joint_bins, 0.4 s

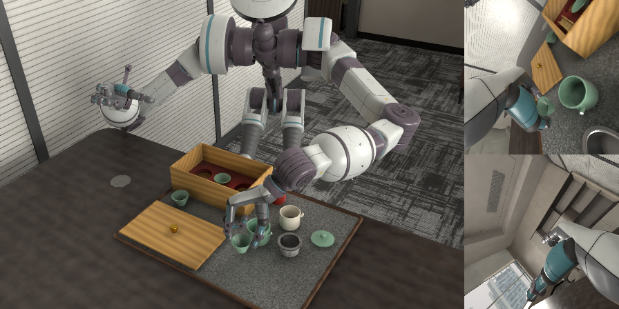R joints 47 49 9 128 45 -19 92, 706 -304 1149, 51 85 14, 75 -52 41, 119, tips 21 -14 152, 30 130 154, 6 130 155. L joints 115 35 -72 80 101 -59 -73, 911 55 857, 44 -10 -89, 20 98 -1, 31, tips 22 -21 153, 22 -93 154, 9 -53 86. Torso joints 272. Camera 1836 263 1760, -81 -19 -55, -21 98 -4

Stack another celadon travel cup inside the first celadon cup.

128 128 128 128 128 128 128 255 128 128 128 128 128 128 128 128 128 140 139 124 168 125 127 161 35 128 128 128 128 128 128 128 127 126 128
